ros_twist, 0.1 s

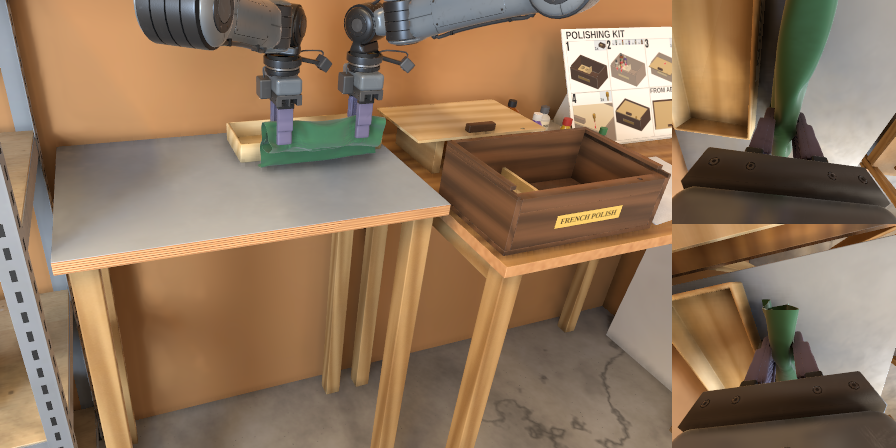R 231 -189 935, 0 0 -100, -97 25 0, 27. L 271 -30 935, 0 0 -100, -97 25 0, 27. Base. Camera -622 513 1354, 68 -53 -51, -58 -81 6

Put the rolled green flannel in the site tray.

right_twist: {linear: {x: 0.144, y: -0.048, z: -0.027}, angular: {x: 0.00, y: 0.00, z: 0.00}}
right_gripper: {position: 0.023}
left_twist: {linear: {x: 0.140, y: -0.046, z: -0.028}, angular: {x: 0.00, y: 0.00, z: 0.00}}
left_gripper: {position: 0.023}
cmd_vel: {linear: {x: 0.000, y: 0.000}, angular: {z: 0.00}}
